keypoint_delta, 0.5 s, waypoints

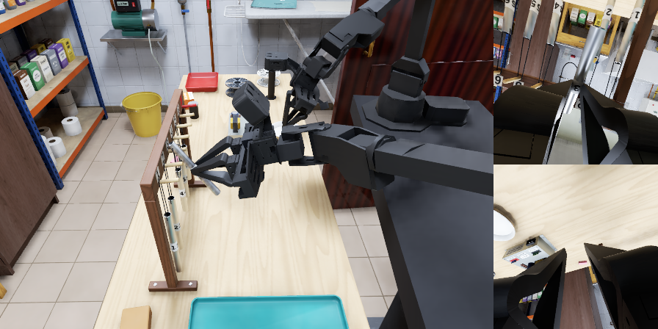R 88 392 672, -43 90 4, -12 -1 -99, 24. L -80 325 416, -94 31 12, -12 3 -99, 11. Camera 545, 0 61 79, 100 1 0

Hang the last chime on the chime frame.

R500500500499500496501500505 L496594514490441502486443483
